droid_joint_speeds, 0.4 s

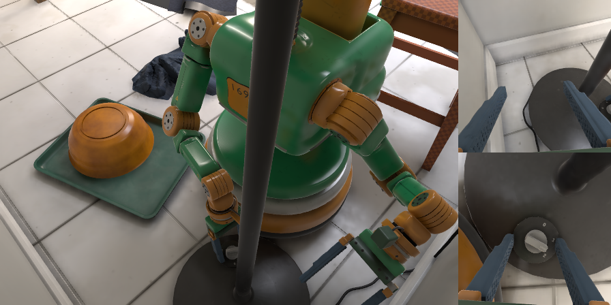R joints 33 0 -73 88 33 -83 173, 266 90 54, 4 25 -97, 99 -14 1, 58. L joints -31 19 72 138 84 -88 152, 283 323 265, 79 -19 -59, -22 -98 2, 80. Torso joints 89. Camera 526 332 898, -44 -43 -79, -71 70 1

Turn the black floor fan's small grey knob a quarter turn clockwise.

[0.02, -0.01, 0.41, 0.58, 0.06, -0.72, -0.01, 0.00, 0.00, 0.00, 0.00, 0.00, 0.00, 0.00, 0.00, 0.00, 0.000]
